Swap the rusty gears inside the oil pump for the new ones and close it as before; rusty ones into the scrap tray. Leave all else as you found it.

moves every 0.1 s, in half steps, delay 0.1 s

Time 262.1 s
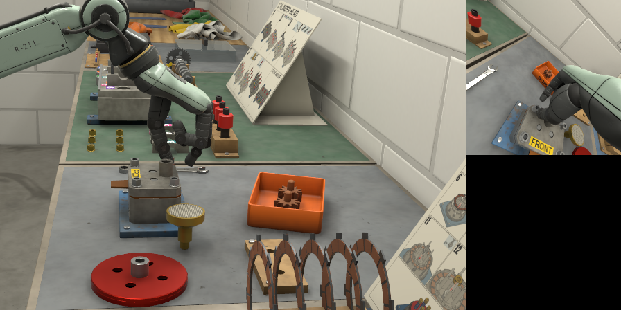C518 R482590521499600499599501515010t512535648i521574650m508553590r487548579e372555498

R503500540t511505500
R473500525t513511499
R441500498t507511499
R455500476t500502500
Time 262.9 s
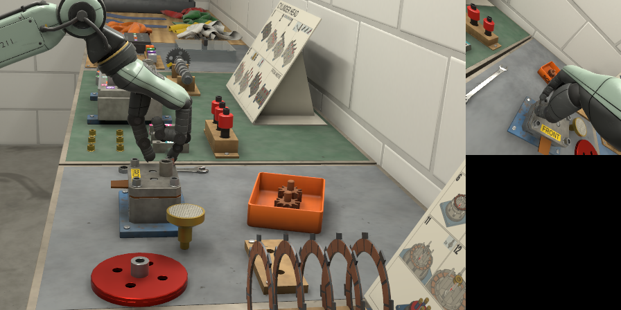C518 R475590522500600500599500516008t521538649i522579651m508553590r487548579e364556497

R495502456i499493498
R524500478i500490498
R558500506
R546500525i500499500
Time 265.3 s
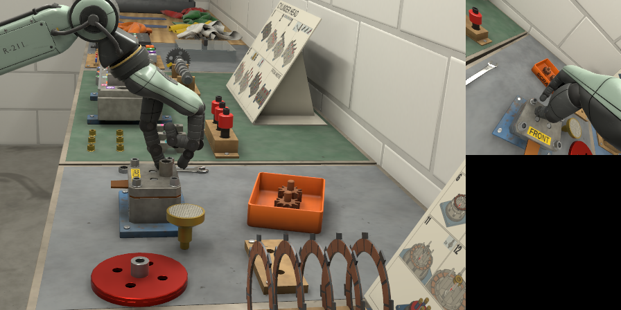C518 R479590516500600500599500515007t520538649i521574650m508553590r487548579e368555497

hold
hold
hold
R514500501
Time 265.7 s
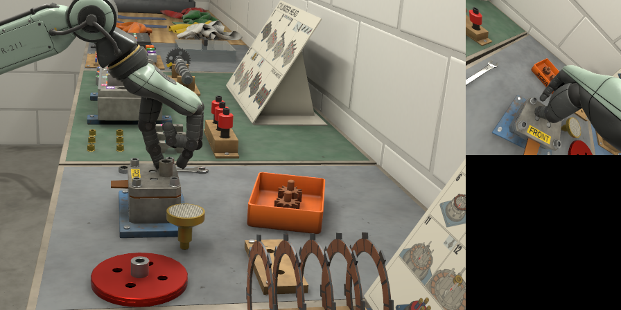C518 R479590516500600500599500515007t520538649i521575650m508553590r487548579e368555497

R528500506
R518500516
R499500524
R493500530
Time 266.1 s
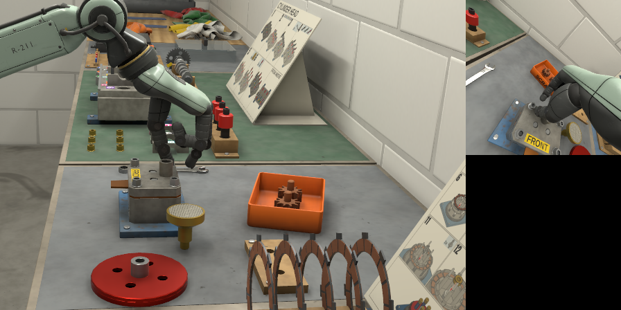C518 R483590519500600499599500515007t519538649i521575650m508553590r487548579e371555498

R496498535
R502498537t508500500
R501500538t512503500
R471500525t515509499
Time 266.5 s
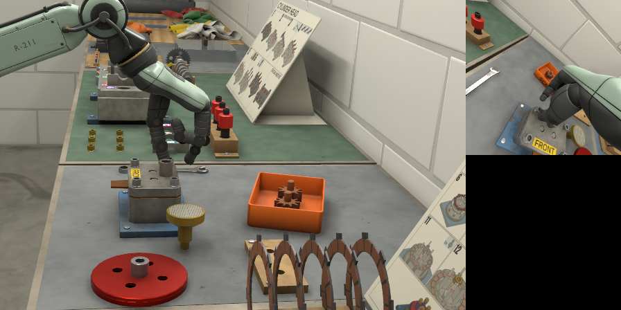C518 R482590524499600499599501515017t511527650i521575650m508553590r487548579e372555499

R442500504t510513498
R457500480t501504499
R491498468t497500500
R505500466
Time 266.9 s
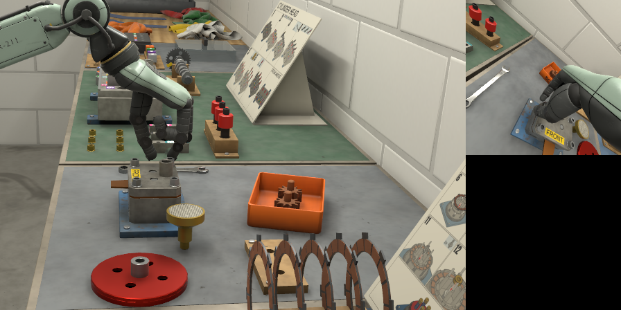C518 R474590524500600500599500515005t523540648i521575650m508553590r487548579e364556497

R505502466t497498501
R497502458
R495502456i499493498
R524500478i500491498
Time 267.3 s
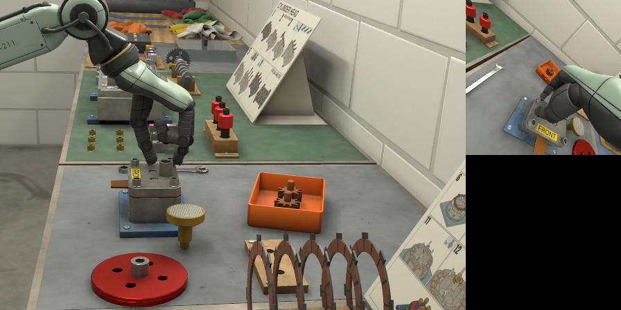C518 R475590518500600500599500515010t520537649i520580651m508553590r487548579e364556497

R558500506i500493498
R546500525i500499500
R513502530i500501500
R494500528
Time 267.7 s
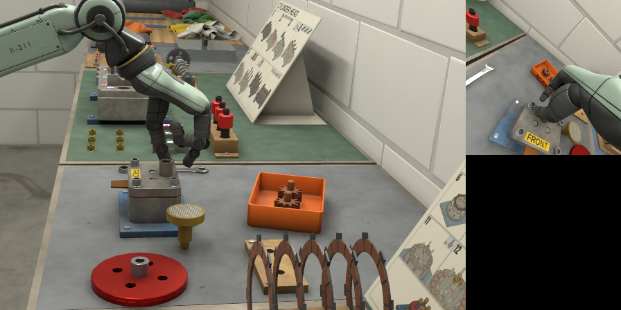C518 R483590519499600499599501515007t518537649i521573650m508553590r487548579e372555498

R493498530t504502499
R499500537t508502500
R501500541t512504500
R472502527t514510499
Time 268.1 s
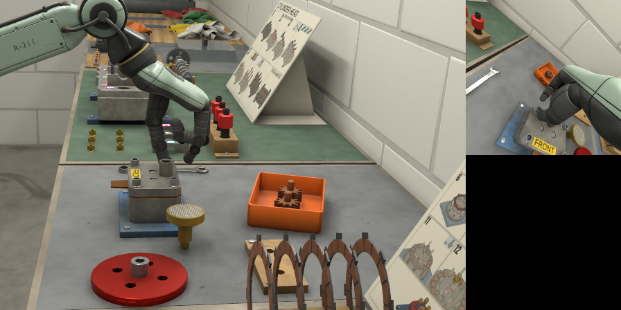C518 R482590524499600499599501515016t512528650i521574650m508553590r487548579e372555499

R444500501t509512498
R455500476t500502499
R489498469t497499500
R504500468t496498501
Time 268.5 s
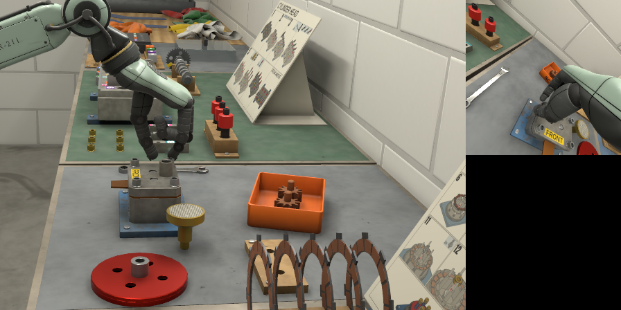C518 R474590524500600500599500515005t523540648i521574650m508553590r487548579e364556497

R505502466t497498501
R499502454i498502501
R499504449t499500500
R525506471i499492499
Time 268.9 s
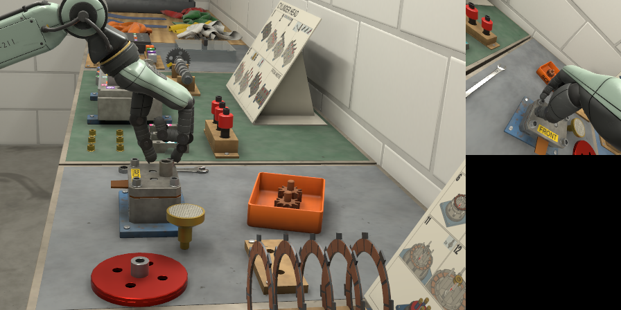C518 R475590518500600500599500515011t520537649i521582651m508553590r487548579e364556497

R558500503i500494499
R545500527
R512502534i500500499
R494500531i500501500
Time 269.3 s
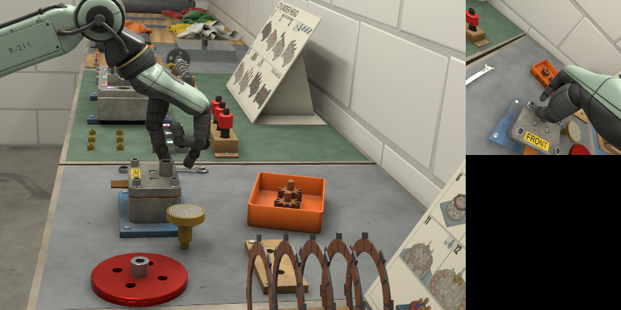C518 R483590519499600499599501515007t518537649i521574650m508553590r487548579e372555498

R493498530
R501500536t509501500
R501502541t512503500
R471502528t516508500
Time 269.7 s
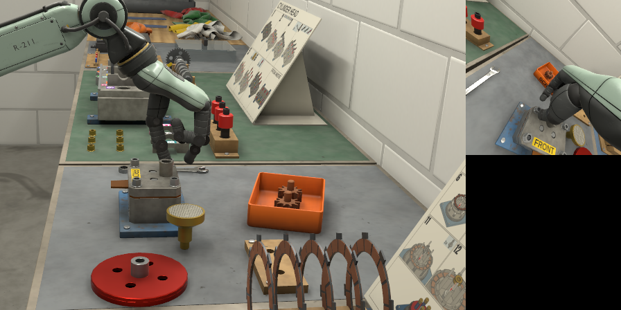C518 R482590524500600499599501515016t509528649i521575650m508553590r487548579e372555499

R442502504t514513498
R457500477t501503500
R490498467t496500500
R505500466t495498500
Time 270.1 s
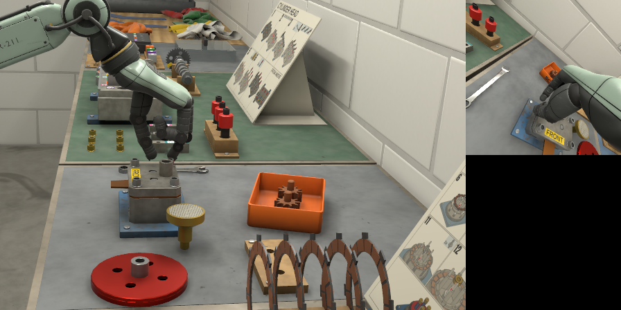C518 R474590524500600500599500515006t524539649i521575650m508553590r487548579e364556497

R504504468t497499500
R498504456
R499504449i498501500
R532506454
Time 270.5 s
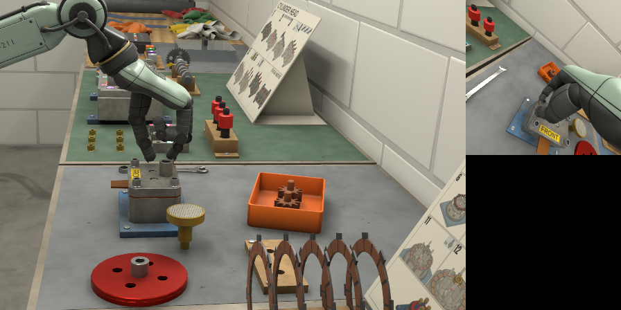C518 R475588519501600500599499516008t520538649i522577651m508553590r487548579e364556497

R558514486i497498499
R547504521i499499500
R509500537
R491498538
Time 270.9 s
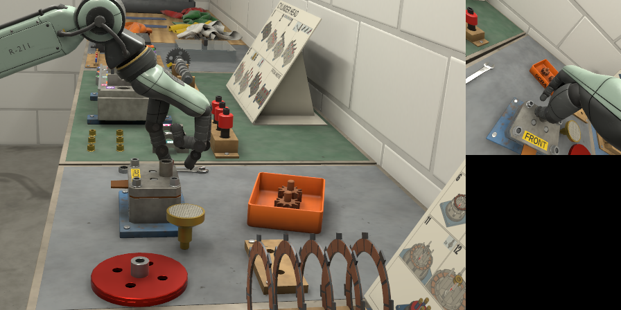C518 R483590518499600500599501515007t519538649i521575650m508553590r487548579e372555498

R493498532
R502498534t509502501
R503502540t512503501
R470504530t517506500
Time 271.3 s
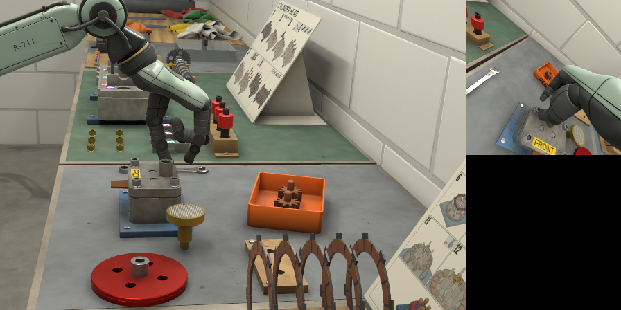C518 R482589523500600499599500515013t507532648i521575650m508553590r487548579e373555499

R440512507t518507500
R454506481t504502500
R490496467t497500500
R507498465t495499500
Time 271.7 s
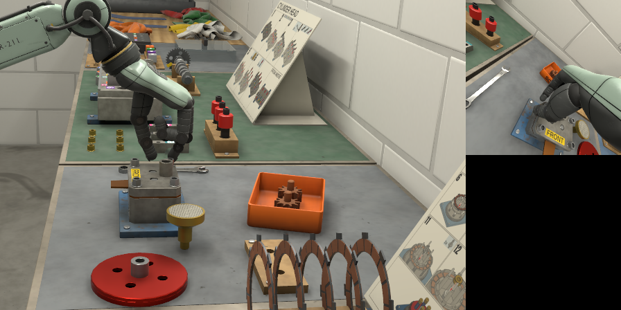C518 R474590524500600499599500515006t525539649i521575650m508553590r487548579e364556497

R505502466t496499500
R495506456
R489512454
R509514472
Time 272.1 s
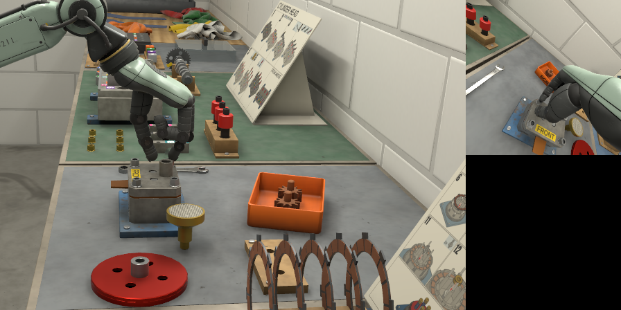C518 R475589518501600500599499515007t520538649i521575650m508553590r487548579e363556497

R535504497
R532500511
hold
hold
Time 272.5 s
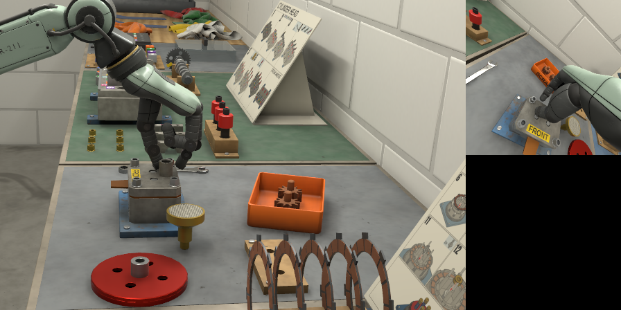C518 R480590517500600500599500515007t520538649i521575650m508553590r487548579e368555497

hold
hold
hold
hold
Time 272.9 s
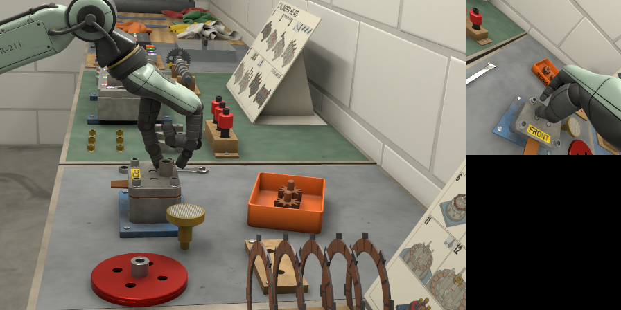C518 R479590516500600500599500515007t520538649i521575650m508553590r487548579e368555497

hold
R500478497t500499500i500501500
R502460491t500497500i500503500
R507458470t500497500
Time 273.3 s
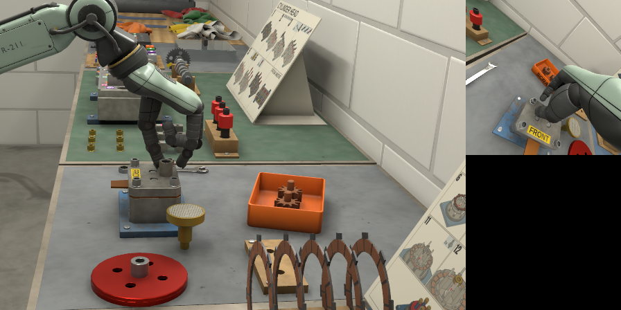C518 R479587516500600500599500515007t519537649i521575650m508553590r487548579e369555497

R511466448
R514480445
R512494454
R505500474
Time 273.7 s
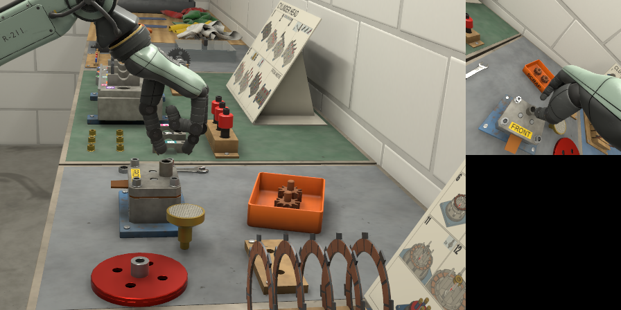C518 R482581506500600500599500515011t519535649i521577650m508553590r487548579e373555496

hold
hold
hold
hold
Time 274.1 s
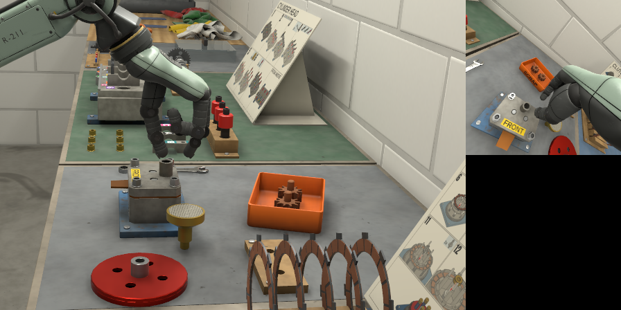C518 R482581504500600500599500515011t519535649i521577650m508553590r487548579e373555496

Rt500495501i500508501m499500505
Rt500481503i501522503m498504525
Rt500464501i504536501m498531550
Rt500461498i507537498m499559552
